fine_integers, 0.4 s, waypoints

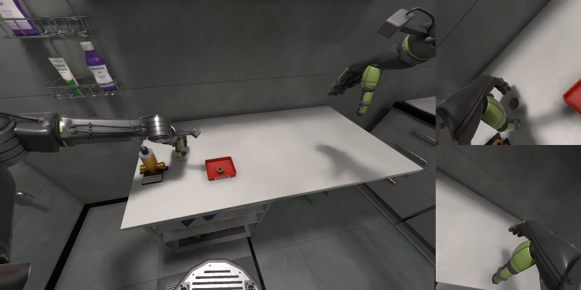R 474 -365 306, 0 0 -100, 100 0 0, 96, tips 15 -12 123, 21 106 124, 4 106 125, -13 107 122, -28 104 102. L 546 145 42, 0 1 -100, -100 2 0, 68, tips 15 -5 124, 24 -88 126, 6 -88 125, -10 -40 66, -22 -39 60. Camera 104 -3 495, 72 -1 -69, -2 -100 0
47395,-36482,30646,-22203,-22189,18,9600,1495,-1203,12306,2111,10564,12424,395,10632,12533,-1254,10667,12163,-2815,10435,10223,54565,14484,4161,-22016,22366,115,6767,1467,-525,12438,2416,-8799,12553,582,-8785,12540,-992,-4027,6567,-2156,-3886,5977

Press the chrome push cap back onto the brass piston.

47413,-36477,30644,-22201,-22201,30,9600,1492,-1200,12307,2112,10562,12425,393,10631,12533,-1256,10666,12164,-2816,10434,10224,54599,14510,2719,-22014,22364,117,4043,1473,-1989,12444,2416,-7301,12556,630,-7248,12548,-999,-4039,6548,-2096,-3893,5909
